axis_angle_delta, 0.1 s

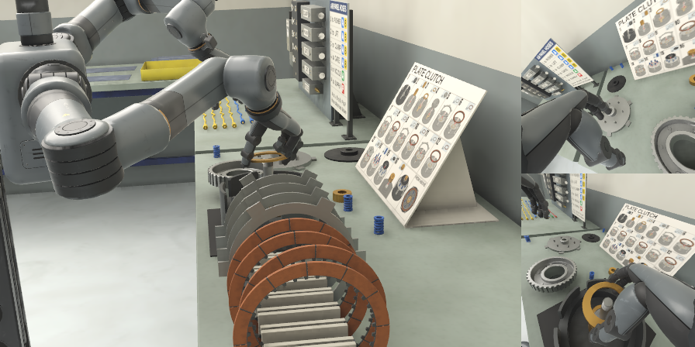R 446 -208 147, -18 35 -92, 94 33 -6, 77, tips 17 -1 124, 28 98 124, 6 88 125, -14 43 56. L 467 121 202, 0 0 -100, -92 -40 0, 70, tips 17 -3 124, 27 -90 125, 6 -90 125, -16 -90 121. Base. Camera 66 -1380 493, 29 91 -29, 95 -31 -4

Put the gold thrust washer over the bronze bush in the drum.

right position: 0.0 0.0 -3.2; rotation: 0.36 -0.89 -0.27 0.3; gripper: 6.2; thumb: 0.2 2.2 0.1; index: -0.2 -1.9 0.1; middle: 0.0 -0.3 0.0; ring: 0.0 0.0 0.0
left position: 0.0 0.0 0.0; gripper: 7.0; thumb: 0.0 0.0 0.0; index: 0.0 0.1 0.0; middle: 0.0 0.0 0.0; ring: 0.0 0.0 0.0
base: 0.0 0.0 0.0
